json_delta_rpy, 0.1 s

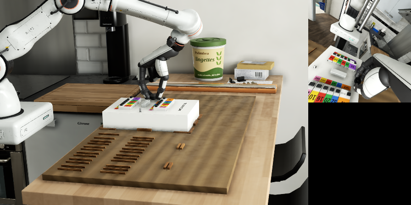R 581 197 99, -1 -4 -100, -97 24 0, 17, tips 20 47 176, 34 86 178, 8 85 178, -15 61 79, -31 59 72. Base. Camera 1033 -1577 544, -24 94 -25, 97 24 -4

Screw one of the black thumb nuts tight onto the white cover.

{"arm": {"position": {"x": -0.9, "y": 0.3, "z": -0.1}, "rotation": {"roll": 0.0, "pitch": 0.1, "yaw": -0.9}, "thumb": {"thumb_x": -0.1, "thumb_y": -2.1, "thumb_z": 0.0}, "index": {"index_x": 0.0, "index_y": 2.2, "index_z": 0.1}, "middle": {"middle_x": 0.0, "middle_y": 2.1, "middle_z": 0.0}, "little": {"little_x": -0.7, "little_y": 0.1, "little_z": 0.9}}}
